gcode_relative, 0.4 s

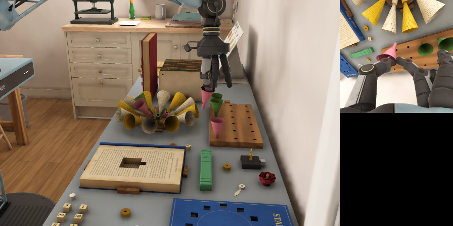R 923 -43 990, 2 -22 -97, 45 87 -19, 0, tips 0 -13 175, 30 109 169, 0 8 178, -30 110 168. Base. Camera 831 -1223 1379, -4 92 -38, 100 4 0

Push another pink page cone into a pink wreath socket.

G91 G1 X-76.8 Y32.7 Z-21.8 A17.6 B3.3 C32.6 S0.0
M100 (index) 0.0 -9.5 5.1
M100 (ring) 0.0 -7.4 4.9
